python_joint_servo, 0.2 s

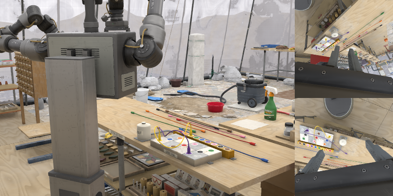R joints 150 1 -97 110 -56 53 -147, 317 28 553, 0 0 -100, 0 100 0, 110. L joints 132 85 -81 138 -81 36 72, 358 362 503, 37 -47 -80, 93 16 34, 24. Torso joints 913. Base. Camera -1233 -884 659, 88 43 -21, 43 -90 -2
right.servo_j([2.610, 0.010, -1.687, 1.918, -0.977, 0.918, -2.570])
right.gripper.move(0.110)
left.servo_j([2.307, 1.491, -1.413, 2.410, -1.415, 0.626, 1.265])
left.gripper.move(0.024)
torso.move(0.913)
base.move(0.000, 0.000, 0.000)

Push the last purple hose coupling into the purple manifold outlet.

right.servo_j([2.613, 0.010, -1.680, 1.922, -0.977, 0.918, -2.561])
left.servo_j([2.312, 1.497, -1.408, 2.416, -1.418, 0.633, 1.267])
base.move(0.048, 0.000, 0.000)
